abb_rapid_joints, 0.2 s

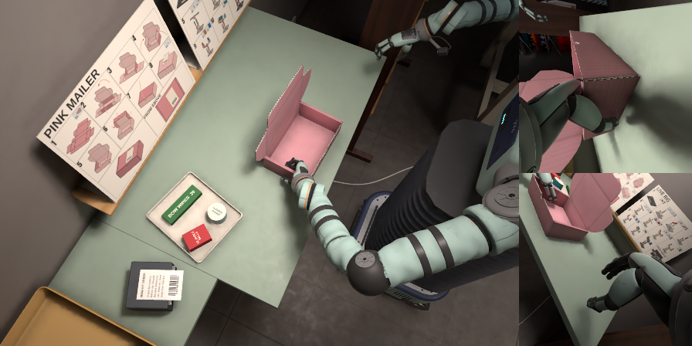R joints 6 66 -13 134 64 -66 45, 399 -257 149, 16 7 -98, 89 42 18, 49, tips 13 8 104, 18 70 106, 3 70 105. L joints 60 60 -87 92 64 -7 -37, 536 193 27, 63 3 -78, -4 100 0, 21, tips 12 -23 104, 18 -56 105, 3 -56 105. Torso joints 299. Base. Camera 398 684 1178, 17 -36 -92, -90 -44 1
T_ROB_R: MoveAbsJ [6.4,66.3,-12.6,134.4,64.0,-65.8,44.8], vmax, fine, tool0;
T_ROB_R: g_MoveTo 49.4;
T_ROB_R: Set_thumb [13.0,8.3,104.3];
T_ROB_R: Set_index [18.0,70.5,105.7];
T_ROB_R: Set_middle [3.3,70.3,105.5];
T_ROB_L: MoveAbsJ [60.3,60.2,-87.5,92.5,63.6,-7.3,-36.8], vmax, fine, tool0;
T_ROB_L: g_MoveTo 21.1;
T_ROB_L: Set_thumb [12.2,-22.6,104.0];
T_ROB_L: Set_index [17.6,-56.2,104.8];
T_ROB_L: Set_middle [3.4,-56.4,104.8];
Set_torso [299.5];
Set_base [0.0,0.0,0.0];

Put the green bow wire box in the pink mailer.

T_ROB_R: MoveAbsJ [6.3,66.3,-12.6,134.4,63.9,-65.8,44.8], vmax, fine, tool0;
T_ROB_R: g_MoveTo 49.8;
T_ROB_R: Set_thumb [13.2,8.0,104.3];
T_ROB_R: Set_index [18.0,70.7,105.7];
T_ROB_R: Set_middle [4.1,70.2,106.2];
T_ROB_L: MoveAbsJ [63.3,64.5,-85.9,98.4,67.3,-11.8,-35.2], vmax, fine, tool0;
T_ROB_L: g_MoveTo 27.0;
T_ROB_L: Set_thumb [12.2,-18.3,104.0];
T_ROB_L: Set_index [17.5,-60.5,104.8];
T_ROB_L: Set_middle [3.3,-60.7,104.8];
